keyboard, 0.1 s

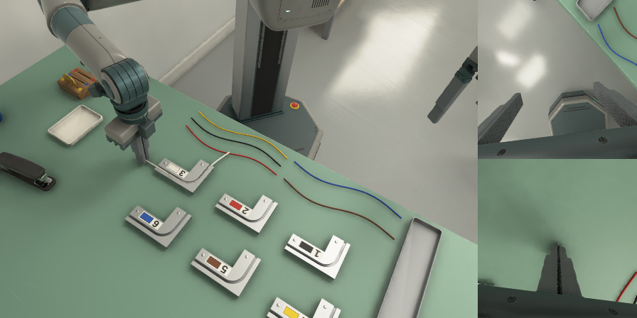R -208 711 504, -6 100 3, 53 0 85, 2. L 519 526 528, 0 100 0, -94 0 -34, 128. Camera 729, 4 81 58, 100 -5 0

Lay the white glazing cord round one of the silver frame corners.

R> z14
